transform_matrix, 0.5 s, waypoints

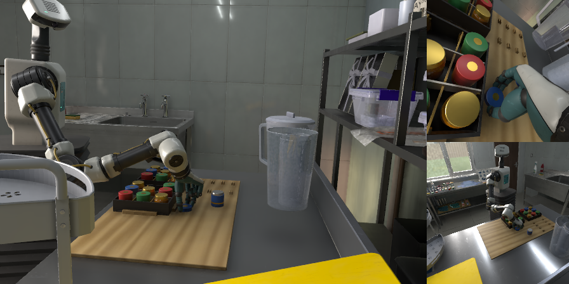R 518 -325 827, 0 0 -100, 61 79 0, 40, tips 15 18 125, 24 73 126, 6 73 125, -10 40 60, -21 40 54. Base. Camera 370 -1476 1253, 20 96 -18, 98 -20 3
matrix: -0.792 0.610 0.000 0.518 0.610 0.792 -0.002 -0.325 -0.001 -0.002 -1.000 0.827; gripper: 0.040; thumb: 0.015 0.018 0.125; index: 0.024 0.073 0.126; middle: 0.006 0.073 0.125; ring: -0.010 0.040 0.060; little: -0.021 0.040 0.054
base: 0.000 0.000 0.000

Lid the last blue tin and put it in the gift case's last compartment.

matrix: -0.781 0.624 -0.001 0.525 0.624 0.781 -0.001 -0.323 0.000 -0.002 -1.000 0.880; gripper: 0.025; thumb: 0.016 0.033 0.122; index: 0.023 0.065 0.124; middle: 0.006 0.065 0.123; ring: -0.011 0.042 0.057; little: -0.021 0.041 0.052
